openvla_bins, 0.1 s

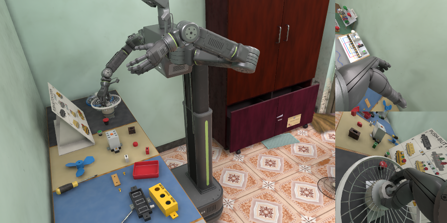R -413 -56 1802, 9 86 51, -33 51 -80, 41, tips 14 13 104, 20 67 105, 5 67 105, -8 36 47, -19 35 42. L -115 -186 908, -91 11 41, 18 -77 62, 81, tips 13 10 103, 18 -89 104, 3 -89 105, -11 -90 102, -24 -88 86. Base. Camera 891, -9 -87 -49

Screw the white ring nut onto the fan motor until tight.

128 128 127 130 152 141 84 128 128 128 128 128 128 128 128 128 128 128 128 128 128 128 128 128 128 128 128 128 255 128 128 128 128 128 128 128 128 128 128 128 128 128 128 128 128 128 128
